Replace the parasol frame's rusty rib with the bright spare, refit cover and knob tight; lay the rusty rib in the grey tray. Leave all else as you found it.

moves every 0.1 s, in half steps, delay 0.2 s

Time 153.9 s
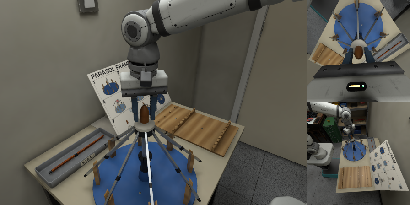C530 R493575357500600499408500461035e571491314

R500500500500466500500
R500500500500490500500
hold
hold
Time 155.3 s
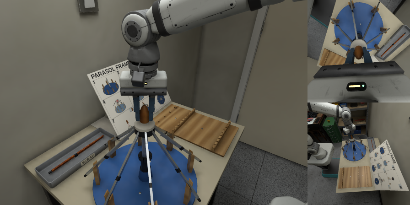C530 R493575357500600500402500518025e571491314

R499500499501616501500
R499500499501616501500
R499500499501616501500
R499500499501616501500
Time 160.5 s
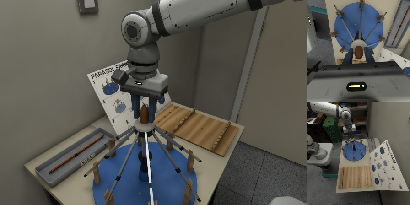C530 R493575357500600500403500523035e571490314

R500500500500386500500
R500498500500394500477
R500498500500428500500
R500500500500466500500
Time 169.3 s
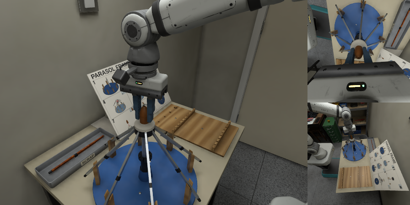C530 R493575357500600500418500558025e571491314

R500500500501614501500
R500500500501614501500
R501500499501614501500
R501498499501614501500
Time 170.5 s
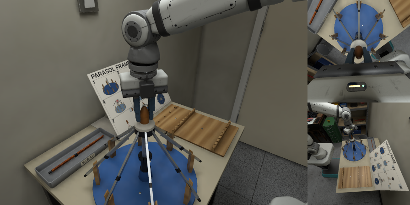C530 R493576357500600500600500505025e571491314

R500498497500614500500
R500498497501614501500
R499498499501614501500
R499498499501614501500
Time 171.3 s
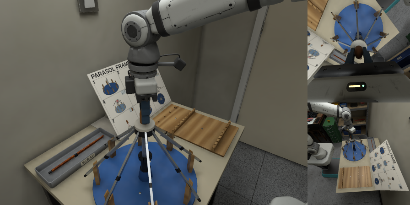C530 R493576357501600499497499400025e571491314

hold
R499498499501502501500
hold
R500500500501492499500
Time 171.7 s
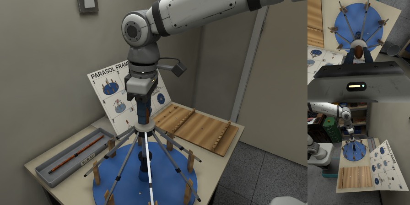C530 R493575357500600499473499404035e571491314

R500500500501456499500
R500500500500416500500
R501498501500394500500
R501498501500390500500
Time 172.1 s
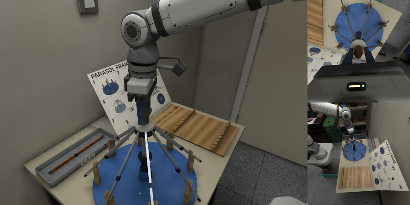C530 R493576357500600500494500400035e571491314

R500500500500390500500
R500500500499390499500
R500500500499390499500
R500500500500390500500
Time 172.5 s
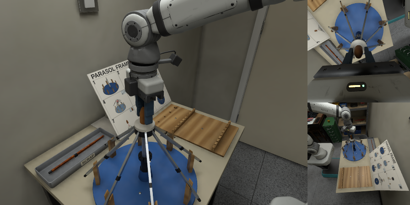C530 R493575357500600500574500433035e571490314

R500500500500390500500
R500498500501390499500
R500500500501390499500
R500500500499390499500
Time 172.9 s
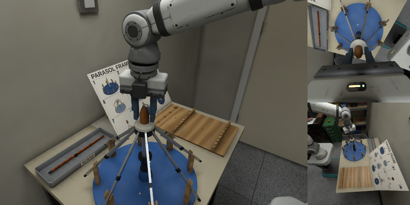C530 R493575357500600500600500496035e571490314

R500500500499390499500
R500500500500390500500
R501500499500390500500
R500498500500390500500
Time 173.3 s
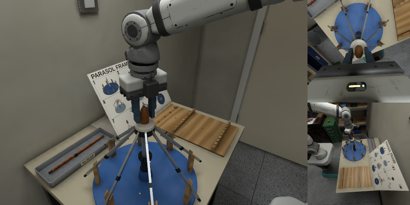C530 R493576357500600500573500569035e571490314

R499500501501390499500
R500500500501390499500
R501500499499390499500
R500500500499390499500
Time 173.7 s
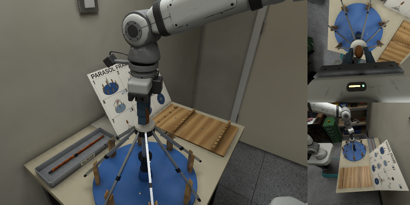C530 R493575357500600500501500600035e571490314

R500500500500390500500
R500498500500388500500
R500498500500388500500
R500500500501396499477
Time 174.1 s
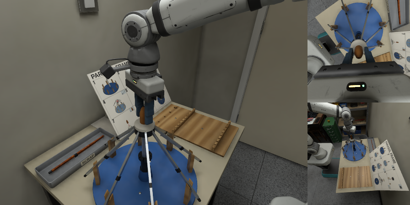C530 R493575357500600500429500571035e571490314

R500500500501430499500
R500500500500468500500
R500500500500490500500
hold
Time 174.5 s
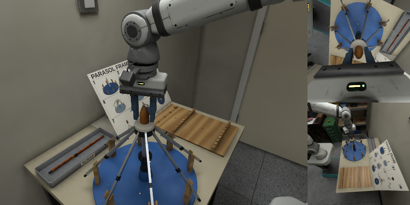C530 R493575357500600500401500517029e571491314

hold
hold
hold
R500500500500542500500
R500500500500586500500
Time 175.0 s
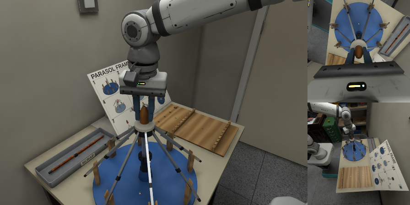C530 R493575357500600500401500517025e571490314

R500500500500604500500
R500500500501604501500
R500500500501604501500
R500500500500606503500
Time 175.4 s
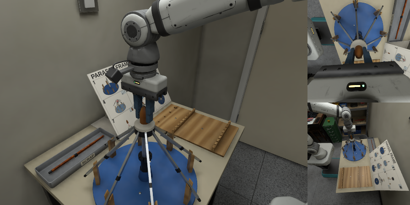C530 R493575357500600500432500573025e571491314

R500500500501606501500
R500500500501604501500
R501500499501604501500
R501500499501606501500
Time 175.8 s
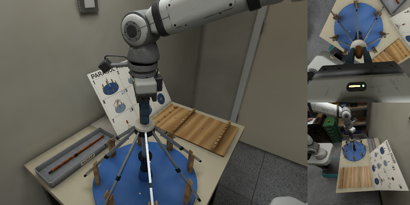C530 R493575357500600499501501600025e571491314

R501500499501606501500
R501498499501604501500
R501498499501604501500
R501498499501606501500
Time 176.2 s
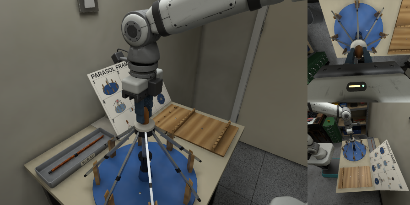C530 R493575357500600500570500572025e571491314

R500498497501606501500
R500498497500604500500
R500498497500604500500
R500498497501604501500
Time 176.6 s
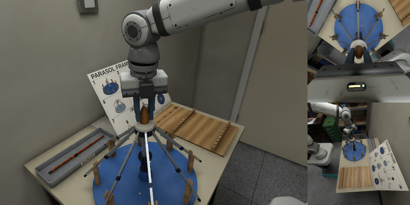C530 R493575357500600500600500504025e571491314

R500498497501596501500
R500498497500586500500
R499498499500572500500
R499498499501560501500
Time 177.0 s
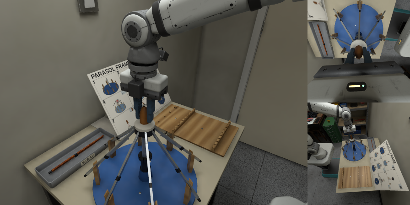C530 R493576357501600500576500434025e571491314

R499498499501536501500
R500498500500516500500
hold
hold
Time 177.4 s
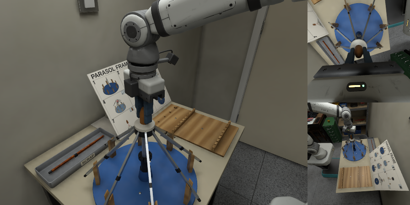C530 R493576357501600500561500420025e571491314

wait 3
R503496500
hold
hold
R503496500500502500521
hold
hold
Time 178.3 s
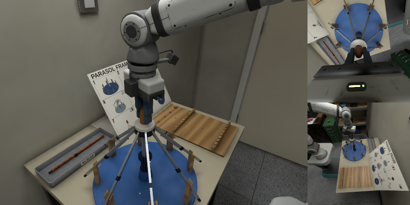C530 R493576357501600500560500420025e571491314

hold
hold
hold
R500494500
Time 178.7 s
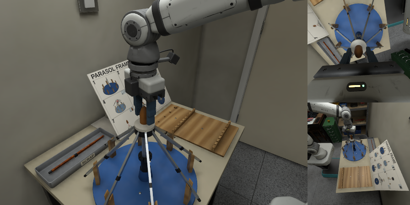C530 R493575357501600500560500420046e571490314

R500486500
R500470500
R500452500
R508438494500500500540
R521428484500500500540
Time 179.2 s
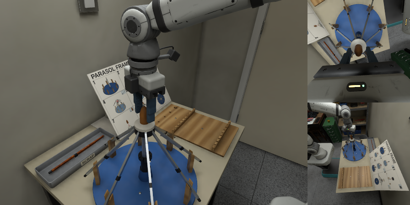C530 R493569357501600500560500420046e573490313

R541428470500500500540
R560434456500500500536
R574446447
R576460446
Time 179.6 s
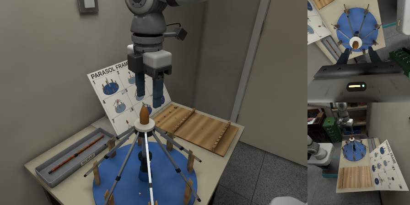C530 R501555351500600500560500420073e583488308

R562474454
R544482467
R524490481
R511496491
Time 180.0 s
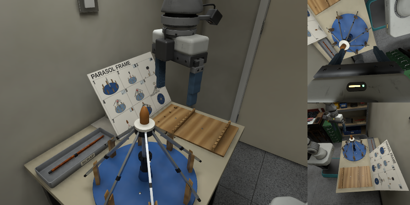C530 R513549342500600500560500420091e597487300

hold
hold
hold
hold
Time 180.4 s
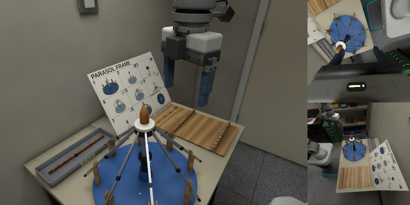C530 R516548341501600500560500420091e599487299

R499500501
hold
hold
R499500499
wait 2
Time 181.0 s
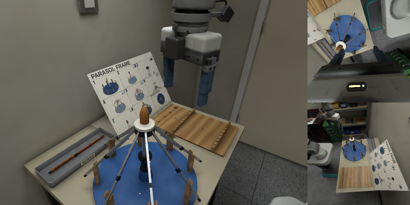C530 R515548341501600500560500420091e598487299

hold
hold
hold
hold
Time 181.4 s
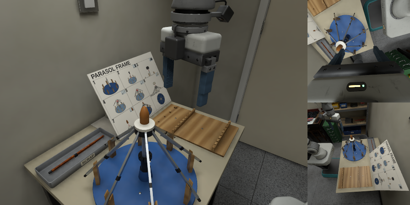C530 R515548341501600500560500420091e598487299

hold
hold
hold
hold
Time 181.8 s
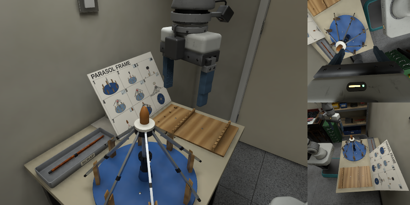C530 R515548341501600500560500420091e598487299

done
